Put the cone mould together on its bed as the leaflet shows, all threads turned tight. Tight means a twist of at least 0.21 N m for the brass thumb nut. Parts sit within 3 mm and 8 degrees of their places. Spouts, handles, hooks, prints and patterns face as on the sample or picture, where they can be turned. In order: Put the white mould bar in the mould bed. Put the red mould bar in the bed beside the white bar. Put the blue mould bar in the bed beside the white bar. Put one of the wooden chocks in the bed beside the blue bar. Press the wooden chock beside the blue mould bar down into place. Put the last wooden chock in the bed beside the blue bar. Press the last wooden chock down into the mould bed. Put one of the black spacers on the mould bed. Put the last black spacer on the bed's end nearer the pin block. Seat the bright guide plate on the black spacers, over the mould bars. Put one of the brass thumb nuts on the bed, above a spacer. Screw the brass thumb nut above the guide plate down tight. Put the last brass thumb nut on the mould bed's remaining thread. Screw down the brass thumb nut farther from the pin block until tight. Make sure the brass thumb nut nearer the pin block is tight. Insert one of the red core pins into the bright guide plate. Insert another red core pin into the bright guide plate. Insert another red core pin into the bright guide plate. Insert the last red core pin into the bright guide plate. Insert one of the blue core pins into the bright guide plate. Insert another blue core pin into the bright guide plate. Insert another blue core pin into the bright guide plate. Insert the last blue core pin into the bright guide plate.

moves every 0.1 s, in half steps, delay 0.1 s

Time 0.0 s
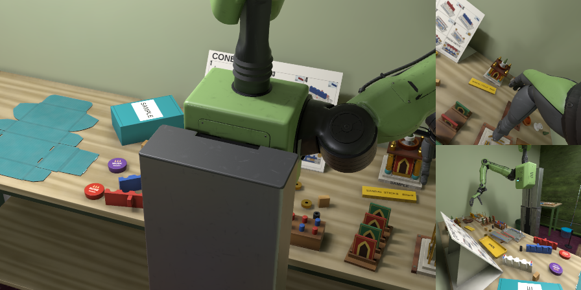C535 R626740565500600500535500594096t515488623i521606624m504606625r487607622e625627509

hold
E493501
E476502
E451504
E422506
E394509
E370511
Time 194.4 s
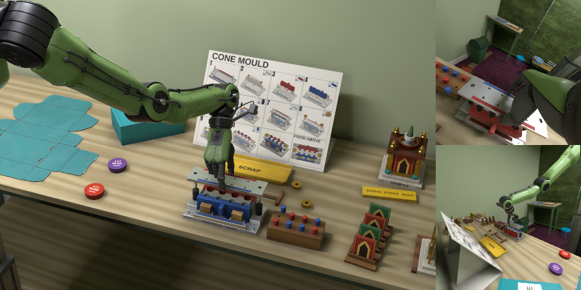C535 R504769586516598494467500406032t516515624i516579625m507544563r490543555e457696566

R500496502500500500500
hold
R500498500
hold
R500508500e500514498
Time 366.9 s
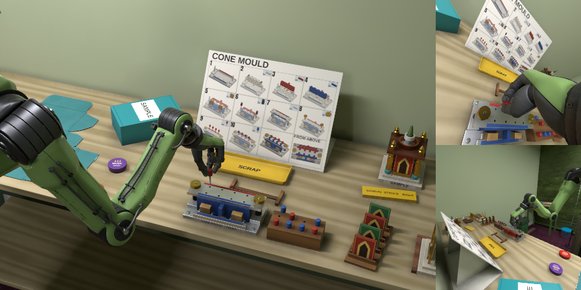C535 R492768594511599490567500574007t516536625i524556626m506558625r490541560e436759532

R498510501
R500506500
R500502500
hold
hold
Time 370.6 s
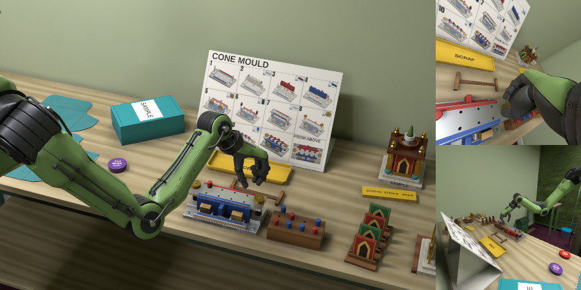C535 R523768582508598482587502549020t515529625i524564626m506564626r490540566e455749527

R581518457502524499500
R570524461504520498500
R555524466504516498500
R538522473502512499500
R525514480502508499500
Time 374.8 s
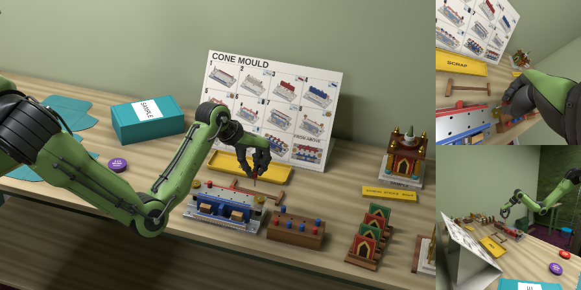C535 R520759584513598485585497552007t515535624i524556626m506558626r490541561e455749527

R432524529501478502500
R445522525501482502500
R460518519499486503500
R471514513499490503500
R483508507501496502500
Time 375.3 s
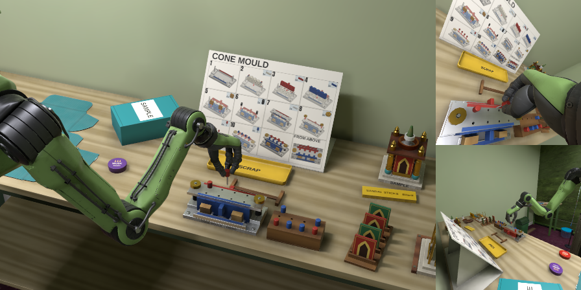C535 R503765591514598488573498568007t515535624i524556626m506558626r490541561e443756529

R495502503
hold
hold
R497510499498498501500
R496520497
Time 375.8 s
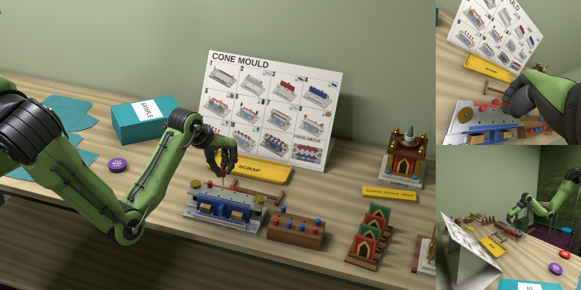C535 R501766592514598489572498569007t515535624i524556626m506558626r490541561e442757530

R497520499498498501500
R500514500
R500508500
hold
hold
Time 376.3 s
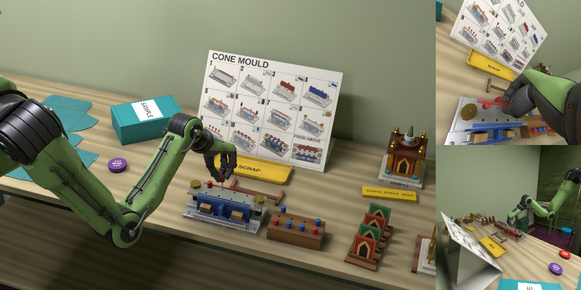C535 R501770591513598488571499570007t515535624i524556626m506558626r490541561e440758529

hold
R500516500500498500500
R500532500
R498534501500498500500t501505499m500497498
R498528501
R500516500
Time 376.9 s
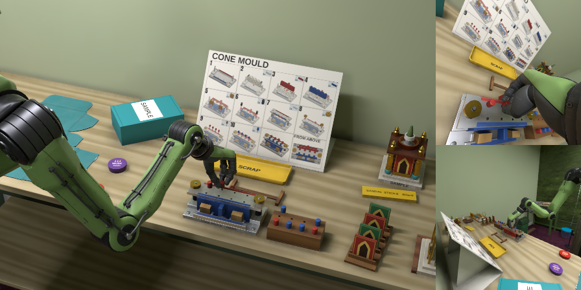C535 R501776591513598488570499571007t515535624i524556626m506558625r490541561e439759527

R500506500
R500500500
hold
Rt501503499i500498499m500498499
Rt500501500i500499500m500499500
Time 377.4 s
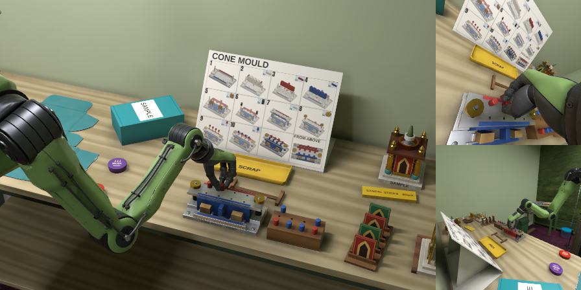C535 R501777591513598488570499571007t515535625i524556626m506558625r490541561e438760526

Rt500499500i500501500m500501500
Rt500498500i500502500m500502500
Rt500497500i500504500m500504500
Rt500496500i500505500m500505500
Ri500506500m500503500r500500501
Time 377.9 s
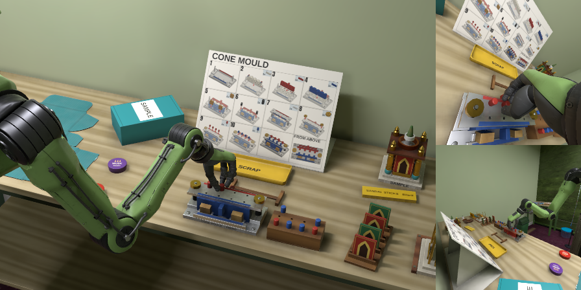C535 R501777591513598488570499571013t515532625i524559626m506561625r490541561e438760526

Rr500499503
Rr500499504
Ri499500500r500499504
hold
hold
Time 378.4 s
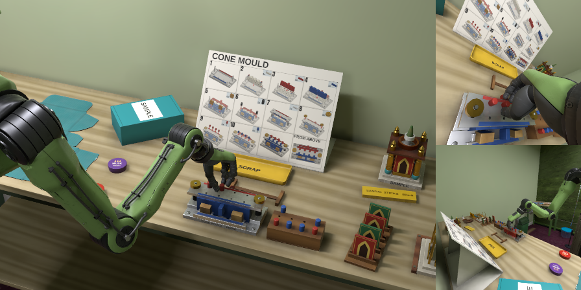C535 R501777591513598488570499571019t515530625i524564626m506563625r490540565e438760526

R500480500i500501500m500501500
R504460498499502498500
R526460489497508499500
R550472475495514498500
R572484466494518497500
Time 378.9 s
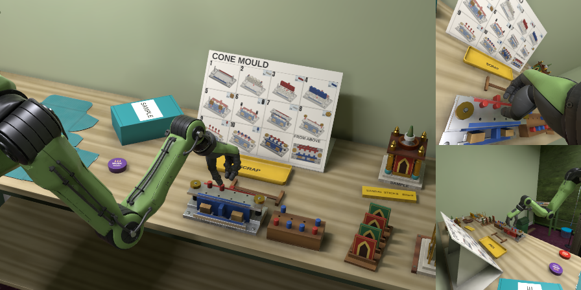C535 R504770590514598486573499568020t515530625i524564626m507564625r490540566e441758528

R585492459494522497500
R587496456494524497500
R587496454494522497500
R586498452495522498500
R586502449496522497500
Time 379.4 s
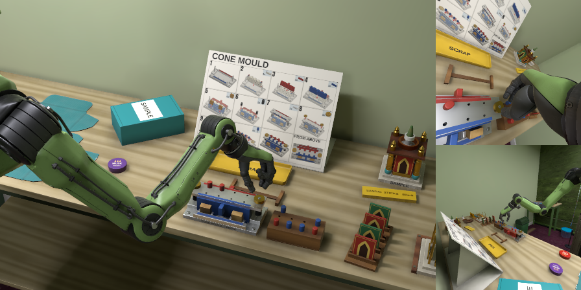C535 R527769578512597478585501552020t515530625i524564626m507564625r490540566e455750525

R584506449498522496500
R583510447499520498500
R578512447499520498500
R575514449501518497500
R563516453501514497500
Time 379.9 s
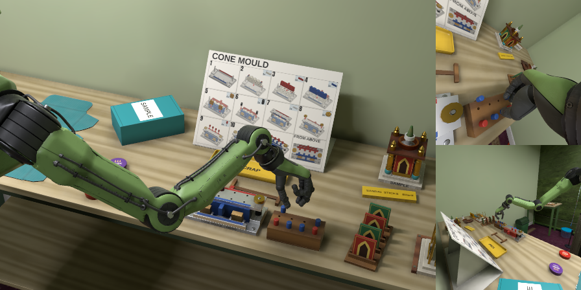C535 R549771564508596474594501534020t515530625i524564626m507564625r490540566e466740523

R549518460502512499500
R533516469502510499500
R523512479502506499500
R511508487
hold
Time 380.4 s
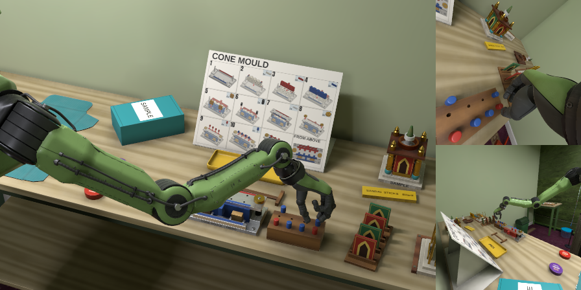C535 R560775556506596474597500525020t515530625i524564626m507564625r490540566e471734522

R499500498500500500500
hold
hold
R499514498
R500530496
R500536496
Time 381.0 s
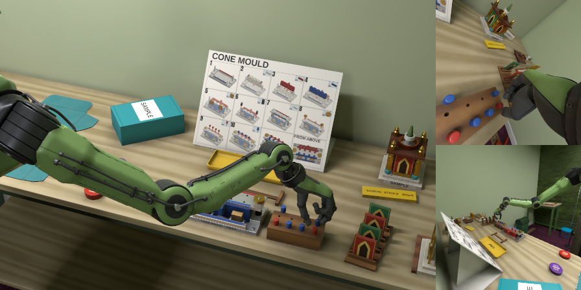C535 R560778555506596474597500525020t515530625i524564626m507564625r490540566e471734522

R499528498
R498516501
R499506503500500500500
hold
hold
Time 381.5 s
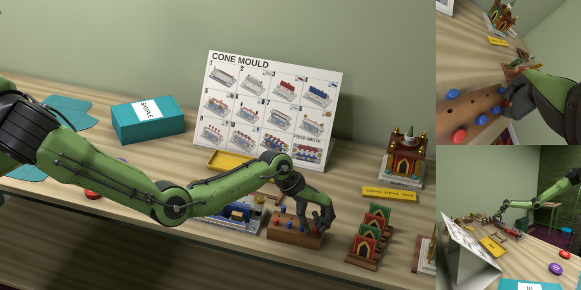C535 R560783555506597475597501525020t515530625i524564626m507564625r490540566e470735522

Rt500505500i500495500m500496500
Rt500506500
Rt500506500i500494500m500495500
Rt500506500i500494500m500495500
Rt500506500i500494500m500495500
Rt500503498i500498499m500499499
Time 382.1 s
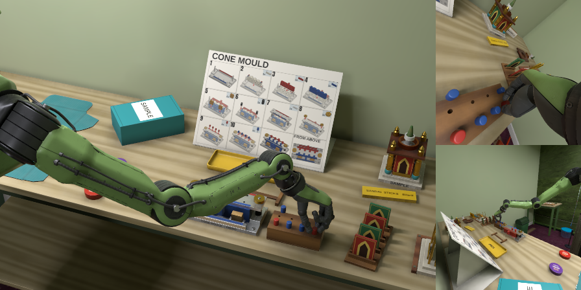C535 R560783555506597475597501526009t515535625i524558626m507559625r490540566e470735522

Rt501506498m500499499r500500498
Rr500500497
Ri499498499
Rt501504499r500501497
hold
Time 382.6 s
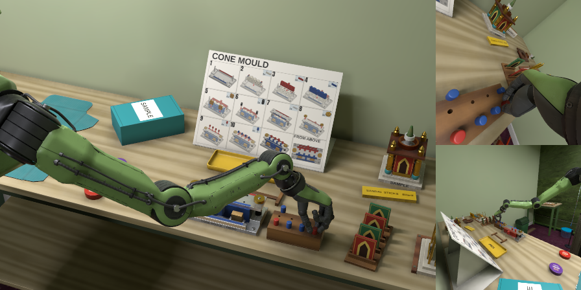C535 R560783555506597475597501526007t515537625i524558626m507560625r490540563e470735522

R500496500
R500480500500502500500
R500462500500504500500
R500450500500504500500
R496448502
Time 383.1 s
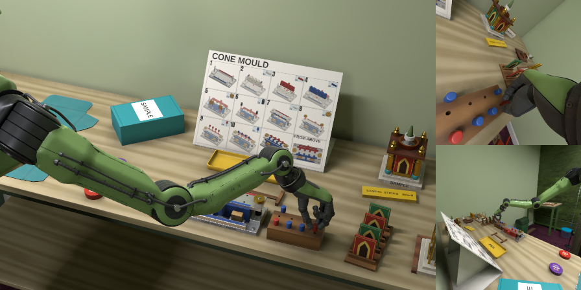C535 R560779555506597475597500524008t515536625i524558625m507560625r490541561e471735522

R480448522499496498500
R461452546499486498500
R442460561497478499500
R427466564496474500500
R420472563497474499500
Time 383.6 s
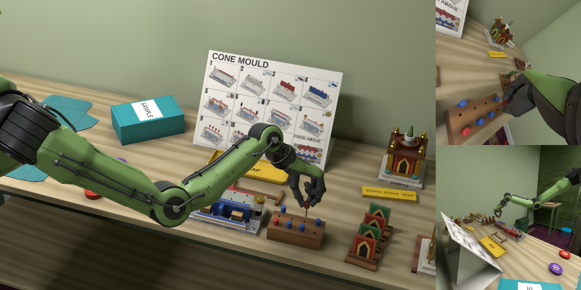C535 R552766563509596474595499532008t515536625i524558625m507560625r490541561e469737523

R417476562499472498500
R415480557500472500500
R411488554500472500500
R409502551503474501500t500504498m499497498r500500499
R412516547503474501500
